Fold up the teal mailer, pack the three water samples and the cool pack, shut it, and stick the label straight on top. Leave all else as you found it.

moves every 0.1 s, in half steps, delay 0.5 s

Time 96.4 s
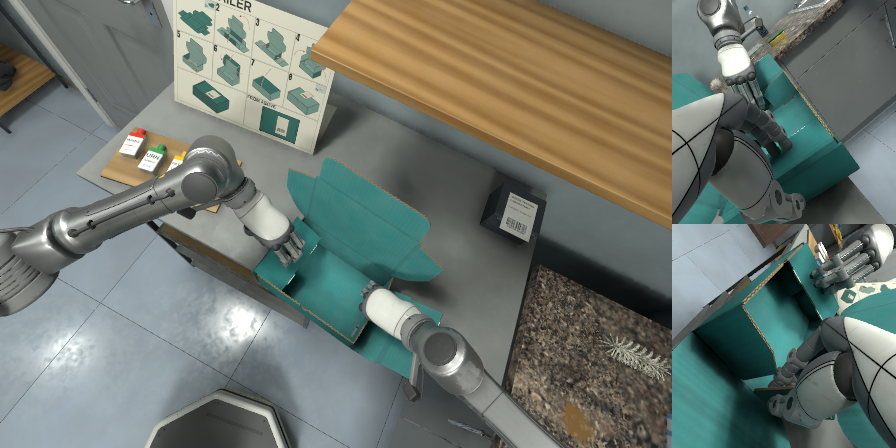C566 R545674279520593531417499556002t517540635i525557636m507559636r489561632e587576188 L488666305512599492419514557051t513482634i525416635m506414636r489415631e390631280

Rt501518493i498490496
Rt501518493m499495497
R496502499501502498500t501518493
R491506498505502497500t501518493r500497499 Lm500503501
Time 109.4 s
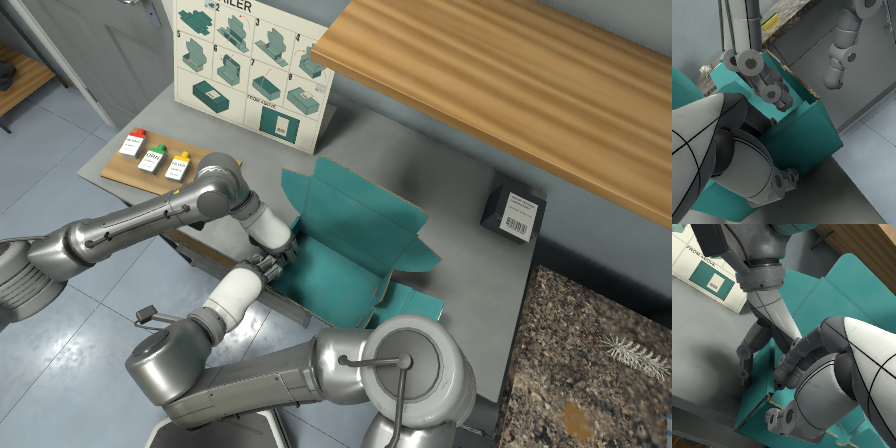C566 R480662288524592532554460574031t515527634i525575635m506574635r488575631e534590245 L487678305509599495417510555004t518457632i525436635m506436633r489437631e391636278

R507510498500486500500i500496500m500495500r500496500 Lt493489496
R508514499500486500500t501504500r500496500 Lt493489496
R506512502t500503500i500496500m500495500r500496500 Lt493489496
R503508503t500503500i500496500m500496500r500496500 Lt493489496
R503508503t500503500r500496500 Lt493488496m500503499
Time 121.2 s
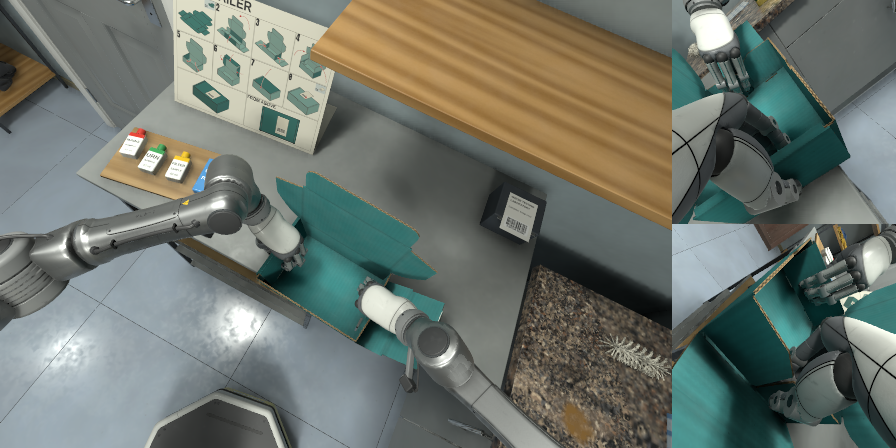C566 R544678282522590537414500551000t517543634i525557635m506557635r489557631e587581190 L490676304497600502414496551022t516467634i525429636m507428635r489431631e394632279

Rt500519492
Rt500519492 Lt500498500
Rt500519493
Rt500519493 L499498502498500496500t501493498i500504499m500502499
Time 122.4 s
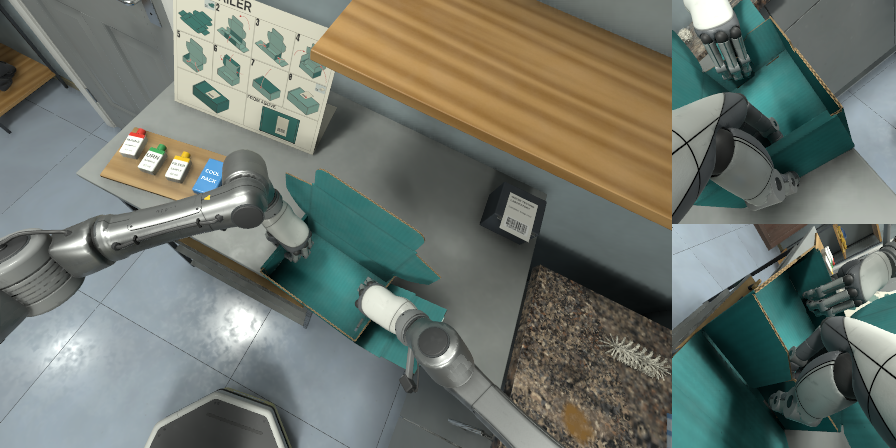C566 R544678282522591537414500551000t517543634i525558635m506556635r489555630e587581190 L492678310493600506414491551005t517457632i524437634m506435633r489434630e401629279

Rt500519493 Lt500477489i498517493m499509496r500506498
Rt500519493 Lt500477490m499510496
Rt500519493 L497498500t500477490
Rt500519493 Lt500477490r500507497
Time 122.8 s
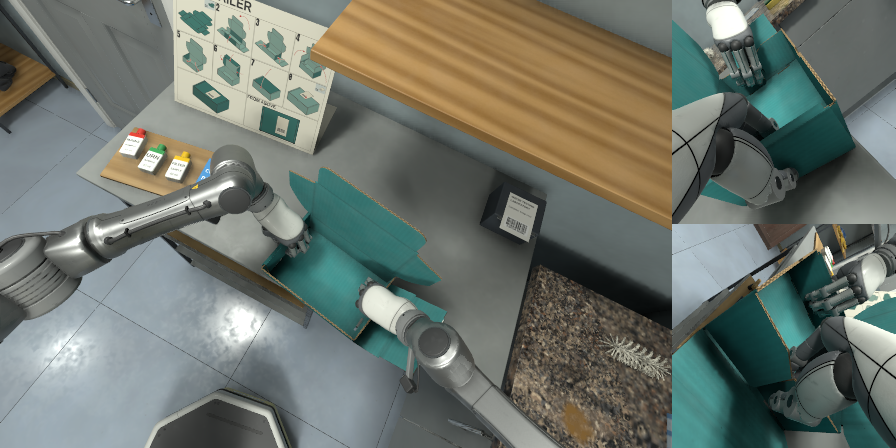C566 R545678282522591537414500551000t517543634i525558635m506556635r489555630e587581190 L493678312506600500415505552004t518456631i524437634m506435634r489433631e399632279

Rt500519493 Lt500477490m500510495
Rt500519493 Lt499477490
Rt500519492 L497500500502498501500t499477490
Rt500519492 L498504499505498507500t499477490
Rt500519492 L500508497507498514500t499477489
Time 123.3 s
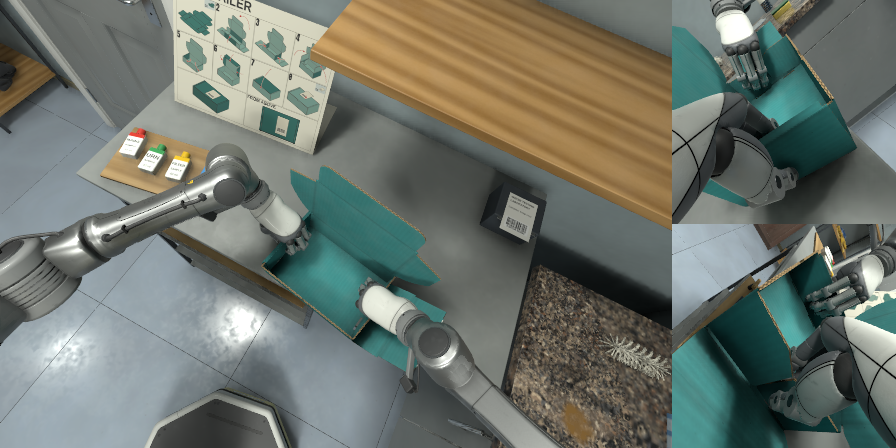C566 R545678282522591537414500551000t517543634i525558635m506556635r489555630e587581190 L493678313510599498415510552004t518456632i525437634m506435635r489433631e398633278

Rt500519493 L501512498508498515500t499477489i497516493m499510495
Rt499519493 L500518497510498516500t498477490r500506498
Rt499519493 L500522497510498516500t498476490i498515494r500505498
Rt499519493 L498526499508498515500t503472487m500507498r500503499
Rt499519493 Lt503472486
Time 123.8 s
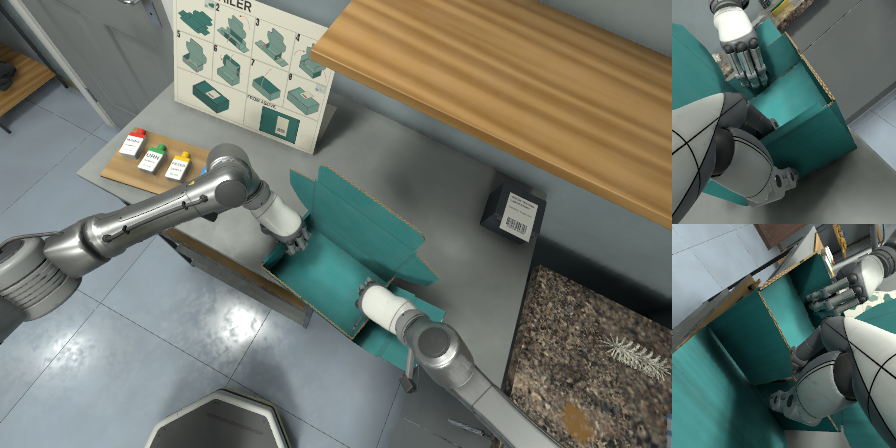C566 R544678282522591537414500551000t517543634i525558635m506556635r489555630e587581190 L493678313508600499415507552004t518456632i525437634m507435634r489433631e398632278

Rt499519493 Lt503471486
Rt499519492 Lt503471486r500502500
Rt499519492 Lt503471486
Rt499519493 Lt503471486
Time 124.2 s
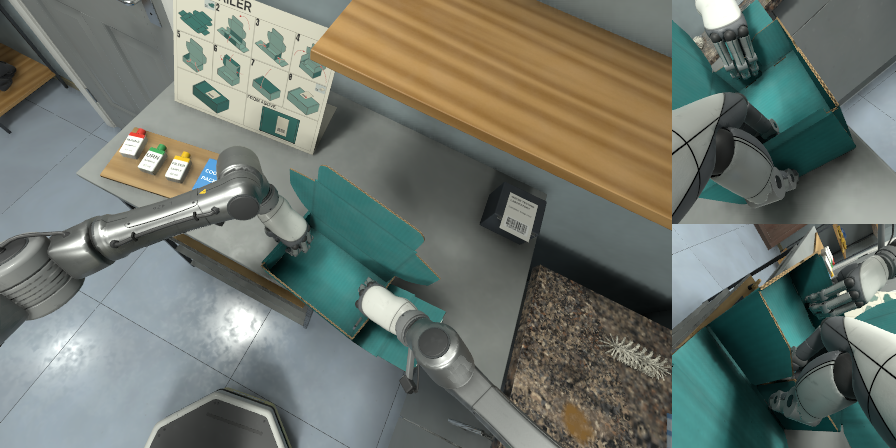C566 R545678282522590537414500551000t517543634i525558635m506556635r489555630e587581190 L493678313497600507414494551004t517458632i524439634m506436633r489435630e402630279

Rt499518493 Lt503471486
Rt499511496i498494497m500498499 Lt503471486
R496502499t500502500i500499500m500499500 Lt503471486
R496498499t500499500i500501500m500501500r500501500 Lt503471486
Lt503471486
R496486499i500501500m500501500r500502500 Lt503471486
R494456495t500500499i500501500m500502500r500502500 Lt503471486
R492428491t500497499i500504500m500504500r500505500 Lt503471486
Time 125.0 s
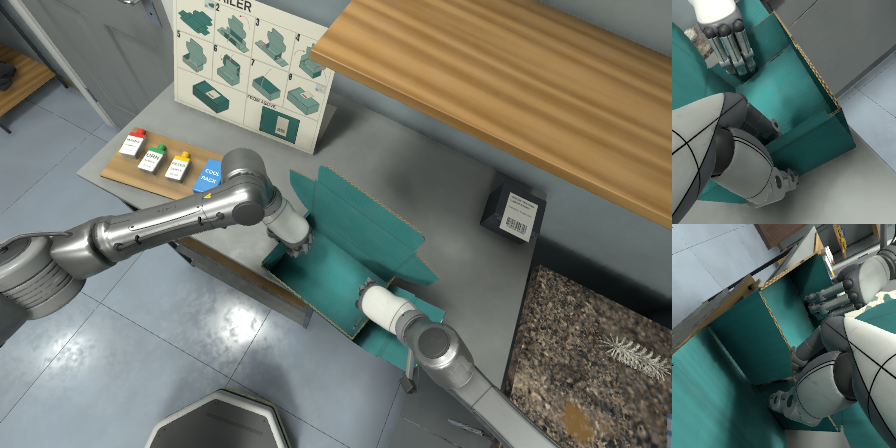C566 R545678282522590537414500551000t517543634i525558635m506556635r489555630e587581190 L493679313494599509414490551004t517458633i525439633m507437633r489435630e402629279

R491418490t499492500i500507500m500509500r500509501 Lt503471486
R481430492499506504500t498489500i500510500m500511500r500510501 Lt503471486
R463458495497522513500t498489500i500511500m500512500r500511501 Lt503471486
R446482497496534520500t499494500i500507500r500509500 Lt503471486
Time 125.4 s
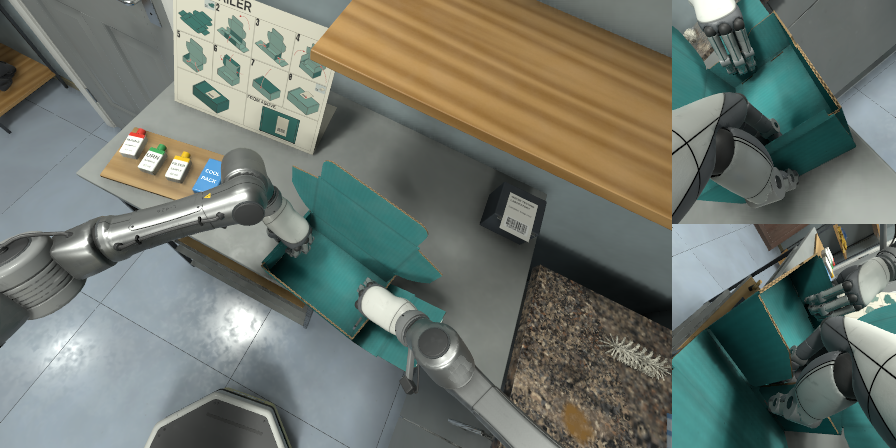C566 R544676282521591536414500551002t517541635i525560636m506557636r489556630e587580190 L493679313494599509414490551004t517458633i525439633m507437633r489435630e402629279

R440492497496538523500r500506500 Lt503471486
R440492497498538524500 Lt503471486
R440492497498538524500 Lt503471486
R439492496499540523500e489504529 Lt503471486
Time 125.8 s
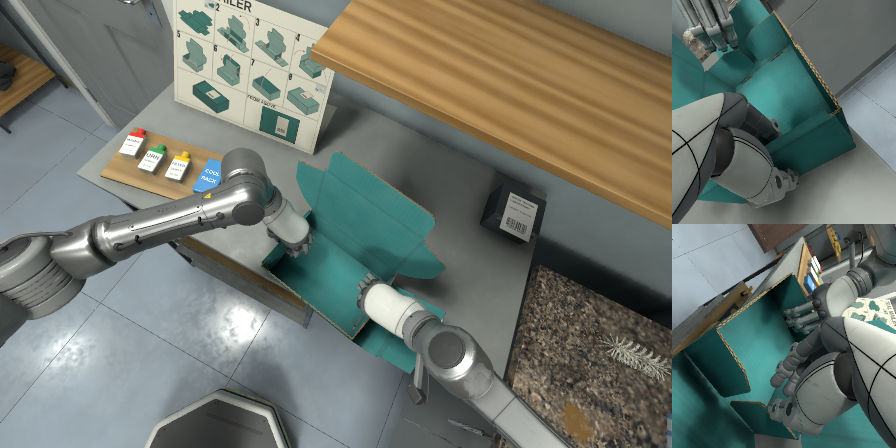C566 R542661279521591536415499552016t516534634i525567636m506566635r489565631e585566187 L493679313494599509414490551004t517458633i525439633m507437633r489435630e402629279

R439492496499540523500e483506536 Lt503471486
R439492499501538521500 Lt503471486
R441496503502540520500 Lt503471486
R440496507503542518500 Lt503471486
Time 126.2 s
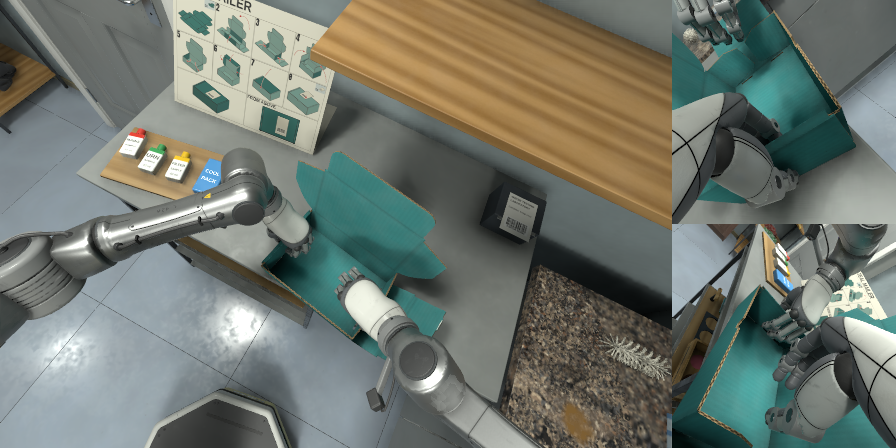C566 R529658278514595529433487573030t515528634i525574636m506574635r489574631e583563190 L493679313494599509414490551004t517458633i525439634m507437633r489435630e402629279

R436498512504542517500e463522573 Lt503471486
R436498517505542512500e447520586 Lt503471486
R437500523508544506500e434524596 Lt503471486
R437504529510544503500e420530600 Lt503471486
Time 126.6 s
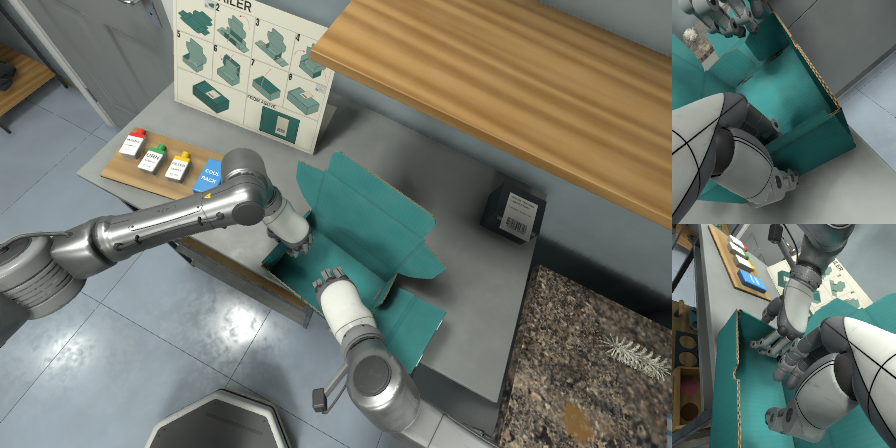C566 R516656277506597525461479590030t515528634i525574636m506574636r489574631e581564197 L493679313494599509414490551004t517458633i525439633m507437633r489435630e402629279

R438506534511544499500e410532599 Lt503471486
R441508537511544496500e398534595 Lt503471486
R445510538511544496500e391538584 Lt503471486
R452512536511542496500e403542567 Lt503472486
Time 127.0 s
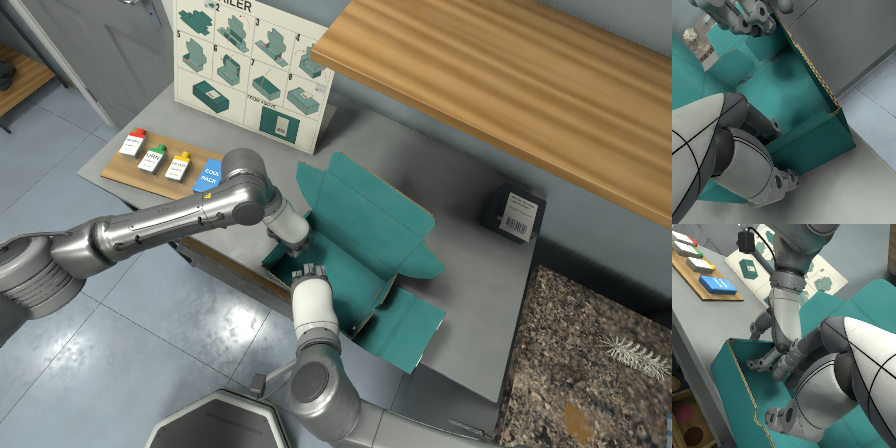C566 R503656280502596527495473596030t515528634i525574636m506574636r489574631e573569212 L493679313494599509414490551004t517458633i525439633m507437633r489435630e402629279

R464514527508536496500e421538549 Lt503472486e506502499
R476518522505530497500 Lt503472486
R491524521503528497500 Lt503472486
R500526516503524497500 Lt503472486
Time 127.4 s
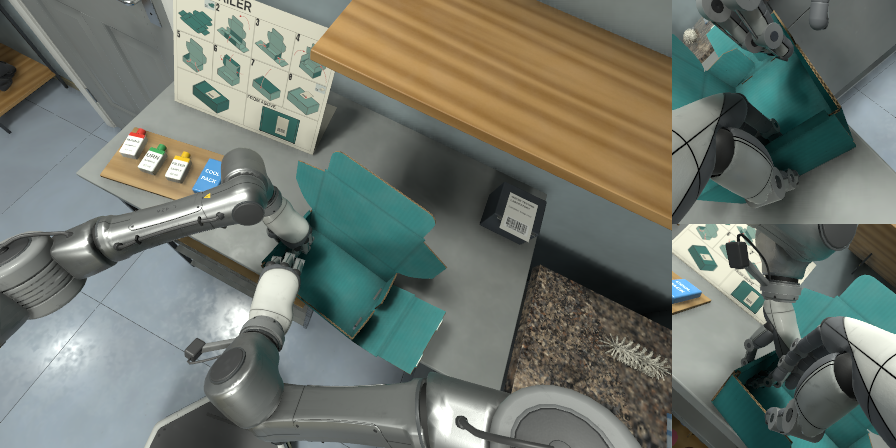C566 R491657287510594532527466590030t515528634i525574636m506574636r489574631e555575232 L493679313494599509414490551004t517458633i525439634m507437633r489435630e402629279

R501514508 Lt503472487
Lt503472487
R500500500500500500500 Lt503472487
Lt503472486
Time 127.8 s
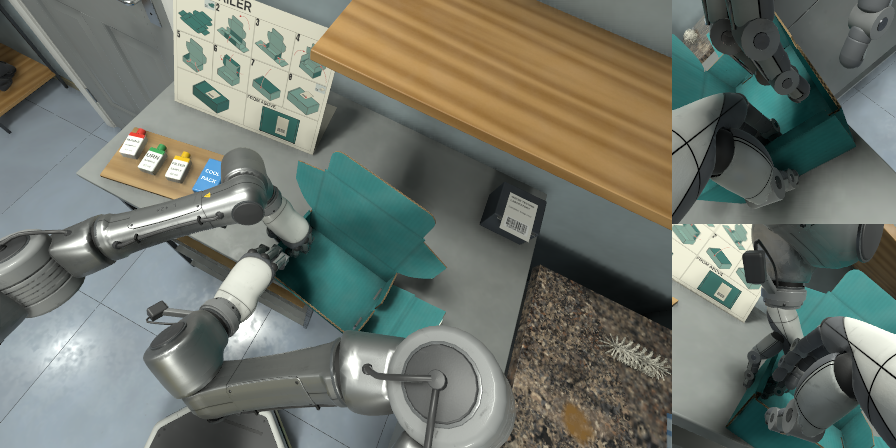C566 R483659293521592533550461577030t515528634i525574636m506574636r489574631e538583244 L493679313494599509414491551004t517458632i525439634m507437633r489435630e402628279

R502500501 Lt503472486
Lt503472486
Lt503472487
R503502503 Lt503472487
Lt503472487
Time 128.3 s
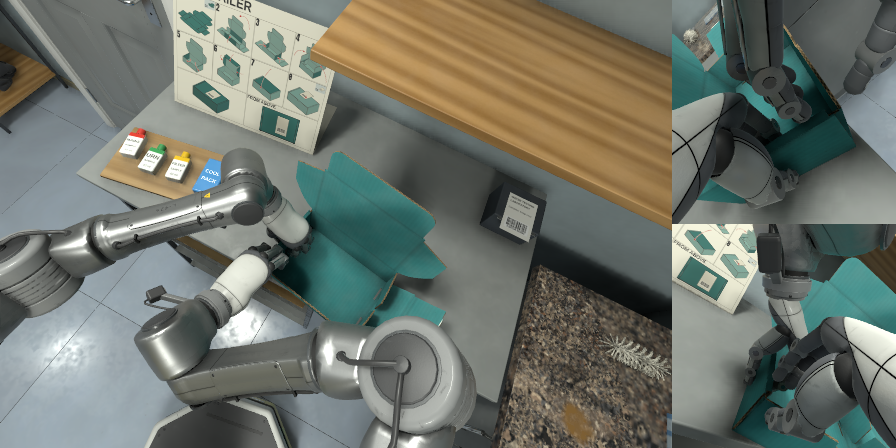C566 R483663295526591531557459571030t515528634i525574636m506574636r489574631e533588246 L493679313494599509414491551004t517458632i525439634m507437633r489435630e402629279

Lt503472487
Lt503472486
Lt503472486
Ri500499500m500499500 Lt503472487
R503504503t501504500i500495500m500496500r500497500 Lt503472487
R505510507t501505500i500494500m500495500r500496500 Lt503472487
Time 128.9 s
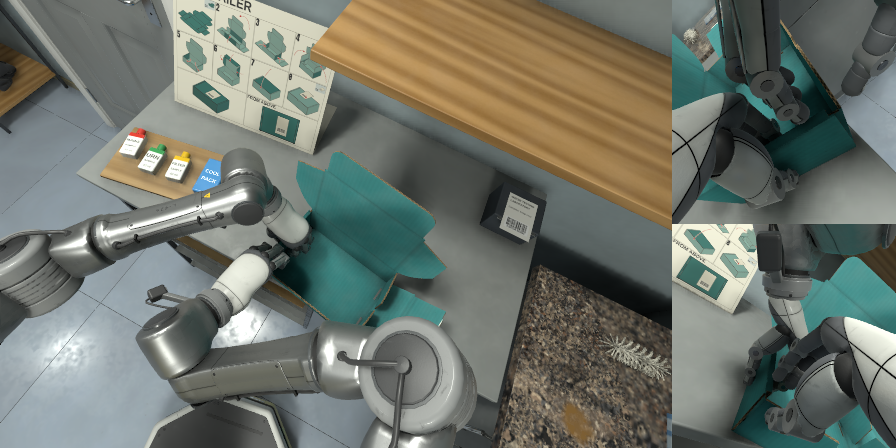C566 R483663295526591531557459571030t515528634i525574636m506574636r489574631e533588246 L493679313494599509414491551004t517458632i525439634m507437633r489435630e402629279

R505512507i500495500m500495500r500496500 Lt503472487
R505510504t501504500r500496500 Lt503472486
R505512504t500506499i499496499m500498499r500494500 Lt503472487
R506514505t501514496i499491497m500497498r500494500 Lt503472487
R505518504t501518494i499489497m500496498 Lt503472487
R503520503t501512496i499492498m500498499e497504503 Lt503472487
Rt499503499i499494499m500499500r500498500 Lt503472487
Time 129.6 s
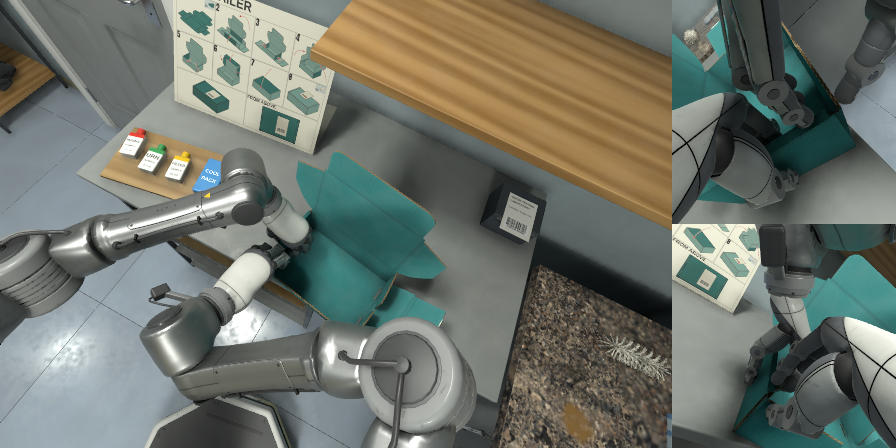C566 R484664296526591532557459571021t515532634i525568636m506569636r489570631e533589246 L493679313494599509414491551004t517458632i525439634m507437633r489435630e402629279

Rt499498501i500496500m500501501 Lt503472487
Lt503472487
Rt499500500i500495499r500499500 Lt503472487
Rt500502500m500499500r500498500 Lt503472487
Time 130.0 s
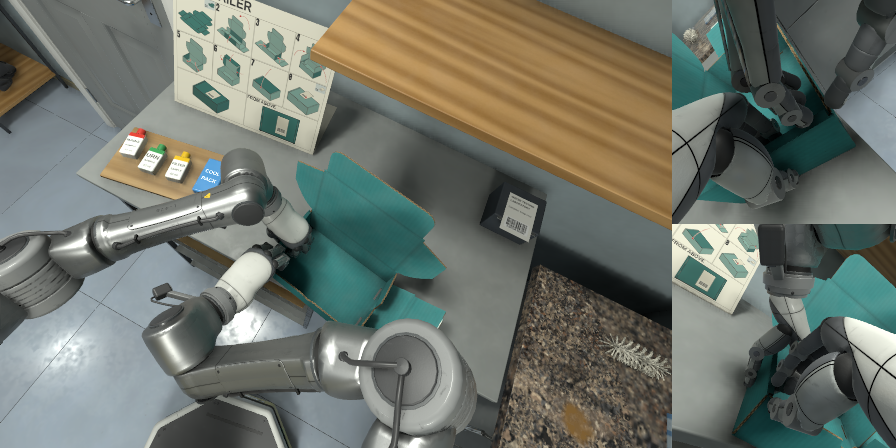C566 R485664297526591533557458571012t517538633i525566635m506566634r489564631e534590246 L493679313494599509414490550004t517458632i525439634m507436633r489434631e402629279

Rt499501500 L496518502t502477490i498511495m499505498
Rt499499500i500496499 L496508502t502481493i498509497m499504499r500502500
Rt499498501i500497500m500501501 L497506500t501484494i499508497m500503499
L497506500t501486495i499507498
Rt499498500i500498500 Lt501487496i499507498m500503499
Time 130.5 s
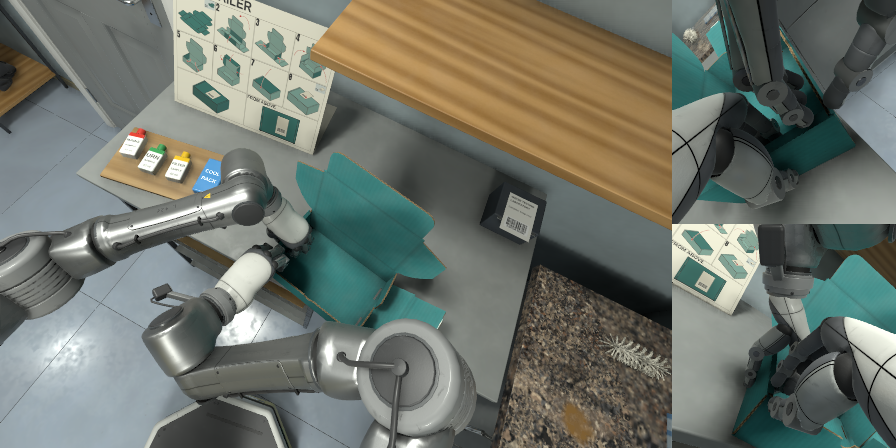C566 R485664297526591533557458570010t517539633i525566635m506565634r489562631e533589246 L493679313494599509414490550004t517457632i525439634m507436634r489434631e402629279

Rt500499500r500499500 L497508500499500502500t501488496i499506498
Ri500501500m500501500r500507500 Lt501489496
Rt500498501i500502501m500502500 Lt500490496
R503522500 Lt500490496i499505498m500502499
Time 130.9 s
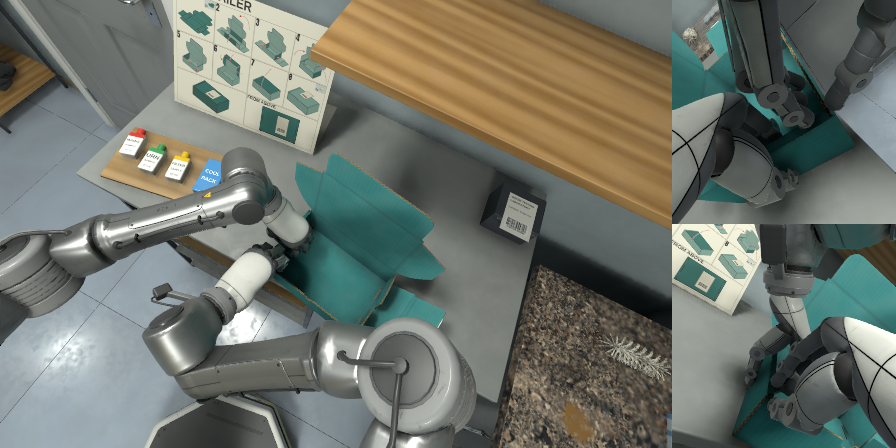C566 R485664297526591533557458570012t516537634i525565635m506565635r489560631e533589246 L493678313494599509414490551005t517458632i525438634m507435634r489434631e402629279

R503526500i501502501 Lt500490497
R503530500 Lt500490497
R504532501i501501501 Lt500491497
R505534504 L497506500t500491497
R506538502i501500502 Lt500491497m500503500
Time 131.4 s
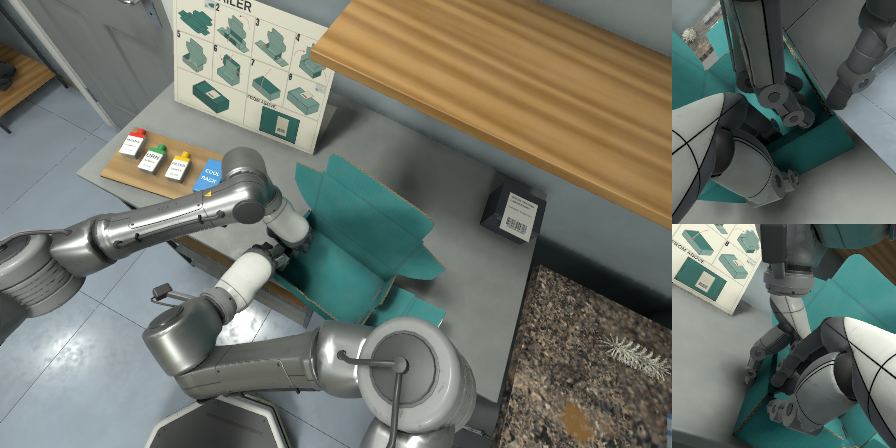C566 R485664297526591533557458570014t516536634i524566634m506566635r489563631e533589246 L493678313493599508414490551005t517458633i525437634m507435634r489434631e403628279

R506540502 Lt500491497
Lt500491497
Lt500490497
Ri500500501 Lt501490497
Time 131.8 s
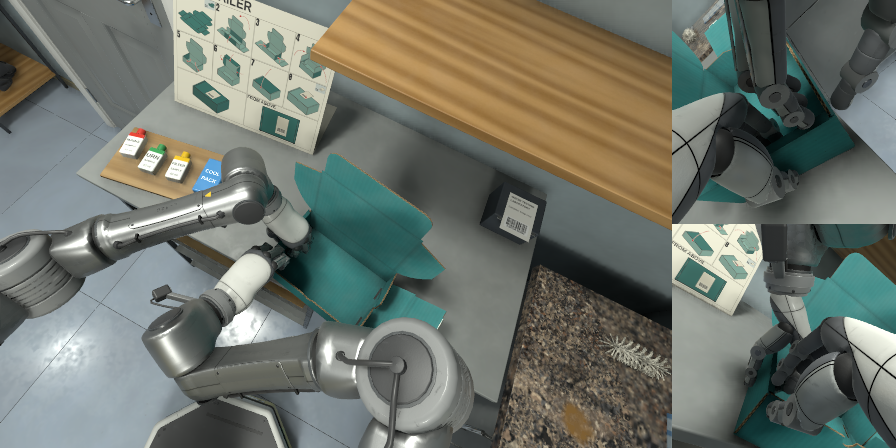C566 R484665296526590534557457570017t516534635i525567635m506567635r489567631e533590246 L493679313493599508414490551006t517458633i524437634m507435634r489434631e403628279

Lt501490497
R510540500 Lt501490497
R514540499 Lt501490497
R517540498 Lt501490497
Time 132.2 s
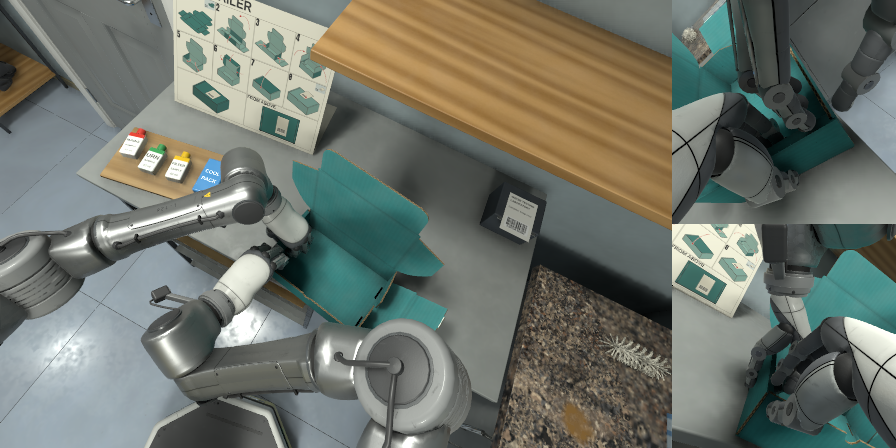C566 R484665297526590536557456570017t516534635i525567635m506567635r489567631e532591246 L493679313493599508414490551006t517458633i524437634m507435635r489434631e403628279

R517544498i500499501 Lt501490497m500504499
Ri499499501 Lt501490496
Lt501490496
Ri499498501 Lt501490496i499506498
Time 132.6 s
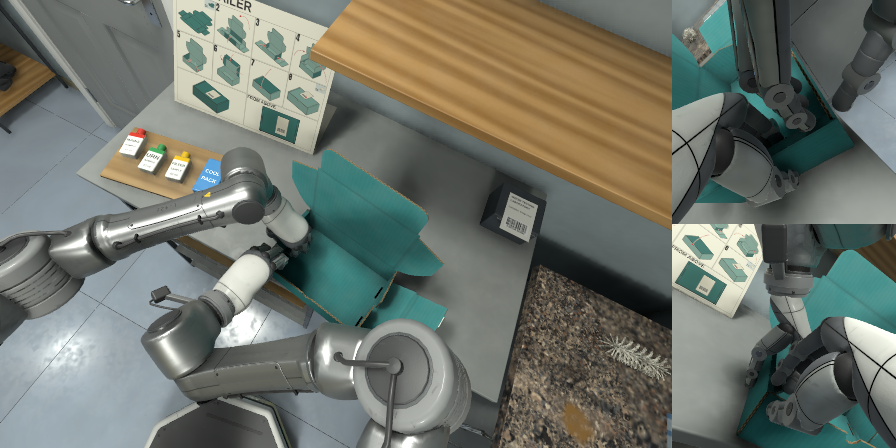C566 R484665297526590536557456569017t516534635i525568635m506567635r489567631e533591246 L493679313493599508414490551006t517458633i524437634m507435635r489434631e403628279

Lt500490497m499504498
Lt500491497
R512536502t500497500i499502501m500503500r500504500 L499504502t500496498i500503499m500502499r500501500
R507522501t499493500i499506500m500507500r500507500 L499498502t500500499i501500500m501500500r500499500
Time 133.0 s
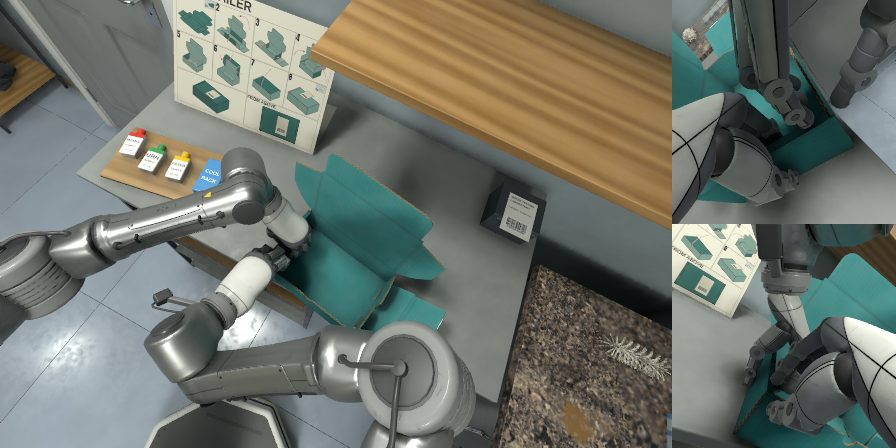C566 R484665296525590537557456569018t516534635i526568636m506567635r489567631e534591246 L493678313493599508414490551006t517458633i524437634m507435635r489433632e403628279

R503506497t499491500i499511500m500510500r500510500e499490502 Lt500501500i500499500m501499500
R499488492t498489500i499516500m500511500r500511500e500482500 L497498500r500499500
R500464482494498501500t498490499i499517499m500510500r500510500e512472495 L498496496t500501500i499499500m500499500r500499500
R504446467497490500500i500507499r500507500e530460486 L502494491498502499500t500501500i500498500m500498500r500498500
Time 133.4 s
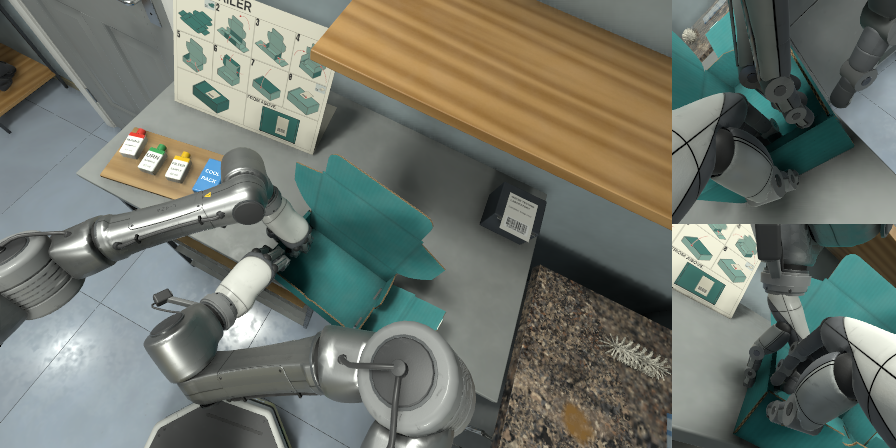C566 R484665296525589537556455569018t516534635i525568636m506567635r489567631e534591246 L493679313493599508414490551006t517458633i524437634m506435635r489433632e403628279

R526448462496476502500i501500500e561448467 L505494491t499506500i500494500m500494500r500495500
R552460465494464501500t500499500e592440446 L506498492497502497500t498512500i501490500m500492500r500492500
R571470468493456502500e612442421 L507498495497504497500t497515501i500488501m499490501r500491500
R577476470493452502500e626450399 L507500495t498515501i500487501m499490500r500490500
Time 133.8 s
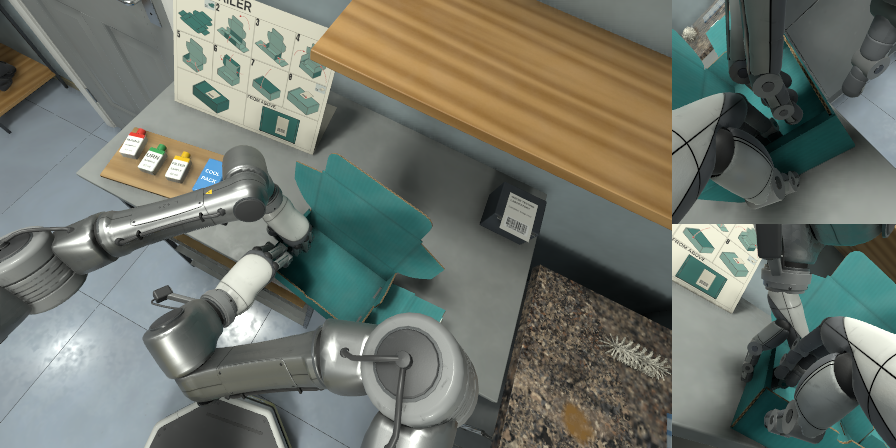C566 R485664295525591532557459571041t514523635i524581636m506579635r489579631e534589246 L493679314493599508414490551009t517460633i524435635m507433635r489432632e402628280

R580476470493450502500e628460377 L507500495498502499500t498513501i500488501m500489500r500490499
R581478468493450502500e622468359 L505498494497502497500t498512500i500488500m500489500r500489499
R586482465495450503500e608478345 L504498495497504497500i500493500
R592486462496450502500e594488336 L504498495497504497500t499505500
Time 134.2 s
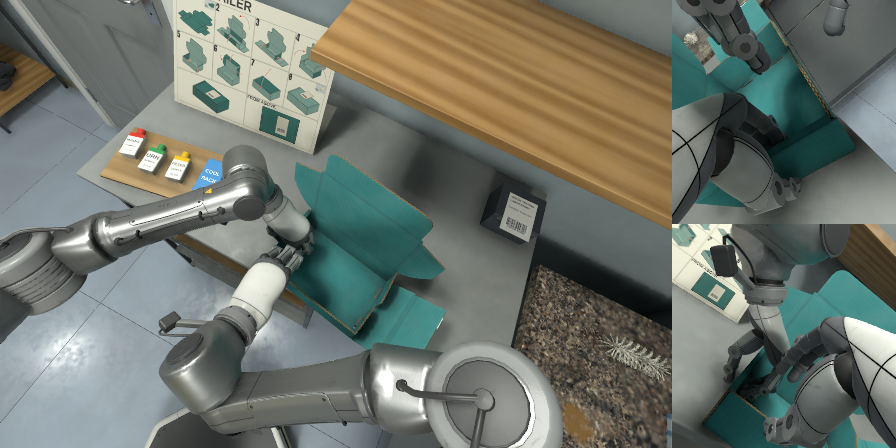C566 R491653288518592534541461583050t513518634i525584636m506584635r489584631e546578239 L494678313495600506415492552025t516468633i525427635m507426635r489425632e403628279

R597490458497450503500e576498334 L504498495497502497500
R601496457497450503500e558510343 L503500497497502497500
R600502455497454503500 L501502496
R591504456499460502500 L501506496498502499500
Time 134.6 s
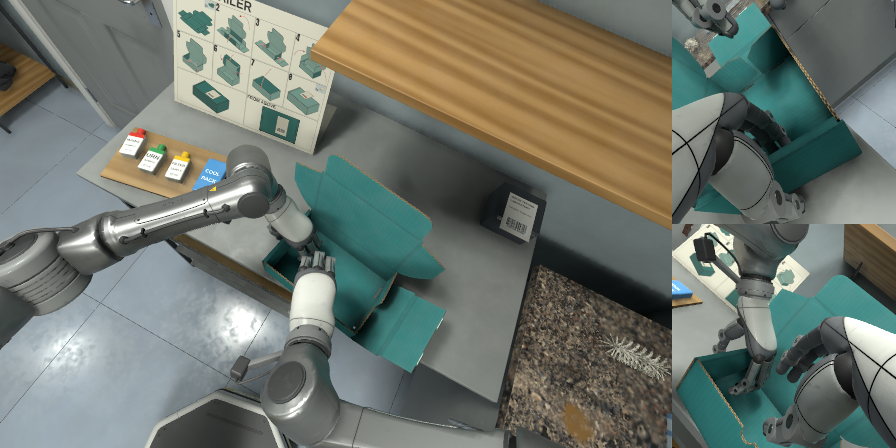C566 R508649282505594534508466594050t513518634i525584636m506584635r489584631e572568213 L495678312496600504416494554056t513485634i525412636m507413635r489412631e404628279

R587508458499464502500 L500510497498502499500
R590510458499464502500 L500510497498502499500
R594510453499464502500 L498514499
R598510451502462501500 L498516499
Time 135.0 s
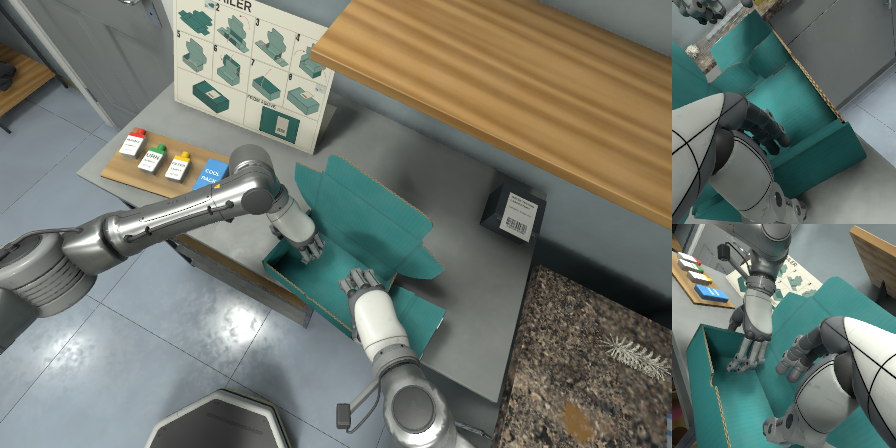C566 R528647273492595531474467591050t513518634i525584636m506584635r489584631e588567178 L497678311498600502417497556061t512488634i525410636m506411635r489410631e406628279

R598512451502460501500 L496514499
R601512451502460501500 L496516499
R597514456500462503500e501510514
R563510471499476502500e502510520 Li501499500m500498500
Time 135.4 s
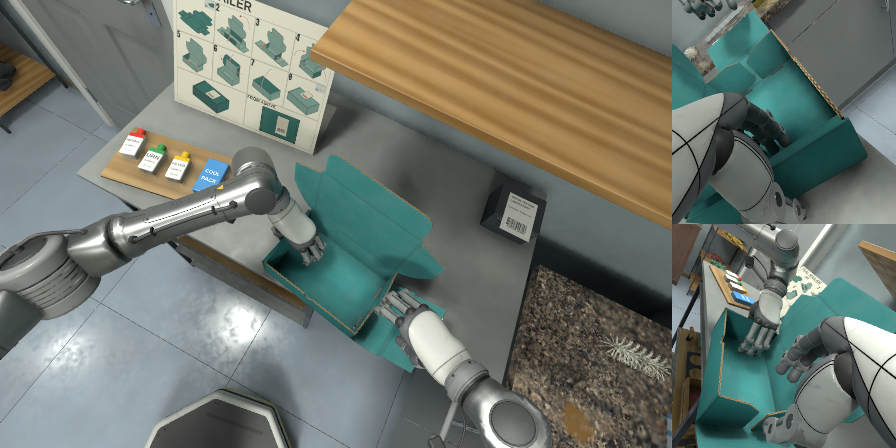C566 R547649263483595527450468580050t513518634i525584636m506584635r489584631e593577155 L498680311499600501418498557061t512488634i525410636m506411635r489410631e408628278

R523502491
Lm500497501
R498500499498500499500
R501504498500500500500 Lm500497501
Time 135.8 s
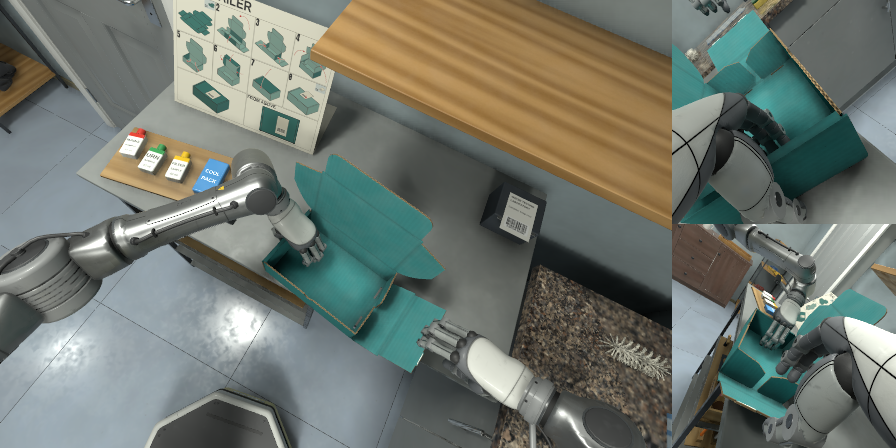C566 R568651252475594523429466562050t513518634i525584636m506584635r489584631e593582148 L498681311500600500418500557060t512488634i524411635m506412635r489410631e409629278

R517538488506500508500
R534574478513498519500 Li500498501
R520584488515498520500 Lm500497502
R494570508510500513500
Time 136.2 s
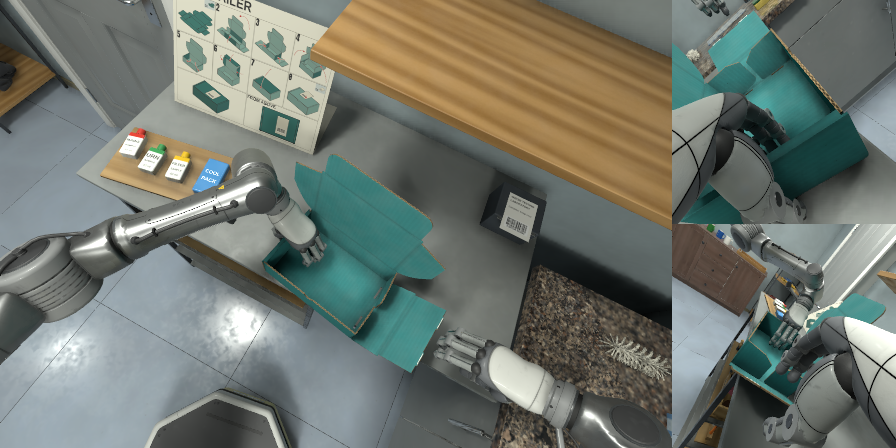C566 R574652250473594521425465556050t513518634i525584636m506584635r489584631e593582149 L498681311500600500418500557061t512488634i525411635m506411635r489410631e408629278

R467534524
R453498531500500497500
R450476532497500495500 Lm500495502
R448474535497500495500
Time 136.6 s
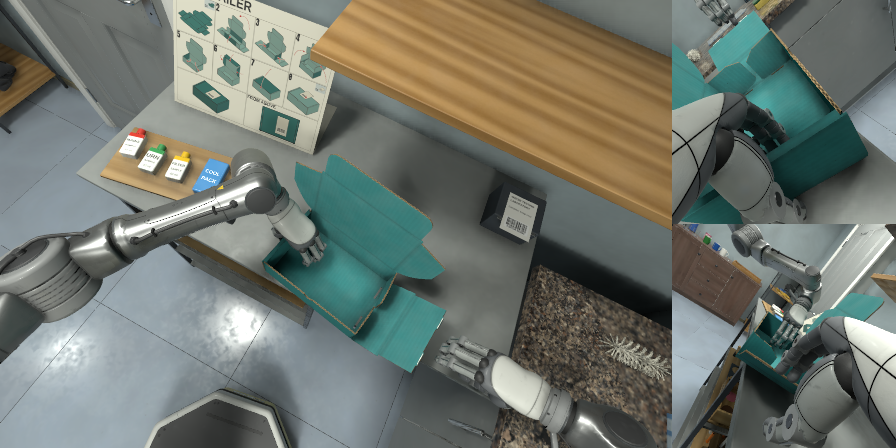C566 R578662247464589527428455553050t513518634i525584636m506584635r489584631e594588150 L498681311500600500418500557061t512488634i525411635m506411635r489410631e408629278

R444476539497500495500m500508502 Li500494500m501494501
R445472538494500495500m501507502
R448470535m501505501 Li500494500m501494501
R449470536497500495500 L497514497
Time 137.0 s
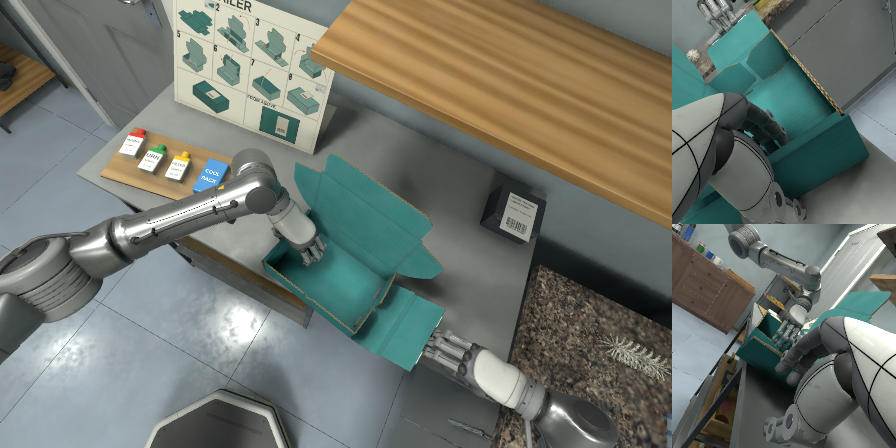C566 R572666252461587529430451552046t513518634i525584636m506577634r489584631e594596153 L498681311500600500418500557059t512488634i525413635m506412635r489410631e408629278

R449476536497500495500 Li500495501
R447480536497500495500m499500500
R445490538495500493500m499499500 Lm500496502
R447498536495500491500 Li500494500
